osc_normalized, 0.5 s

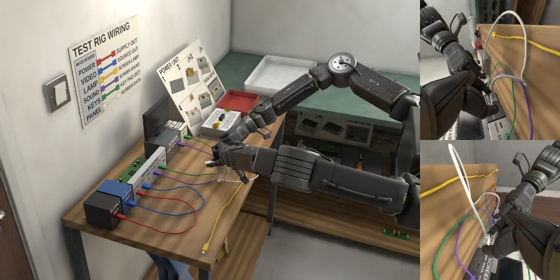R 680 -122 77, 77 3 -64, 0 100 4, 8, tips 9 24 105, 13 52 106, 6 37 56, -8 35 49, -18 34 45. L 680 -29 77, 76 -2 -64, 0 100 -3, 8, tips 10 -24 104, 13 -52 105, 6 -37 56, -8 -35 49, -18 -34 45. Base. Camera 290 1007 851, 30 -79 -53, -93 -36 1

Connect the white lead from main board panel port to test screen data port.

[0.002, 0.002, 0.000, 0.000, 0.000, 0.000, 1.00, 0.006, 0.001, -0.002, 0.000, 0.000, 0.000, 0.000, 0.000, 0.000, 0.000, 0.000, 0.000, 0.000, 0.000, 0.000, 0.001, 0.001, 0.000, 0.000, 0.000, 0.000, 1.00, 0.000, 0.000, 0.000, 0.000, 0.000, 0.000, 0.000, 0.000, 0.000, 0.000, 0.000, 0.000, 0.000, 0.000, 0.000, 0.623, -0.006, 0.003]
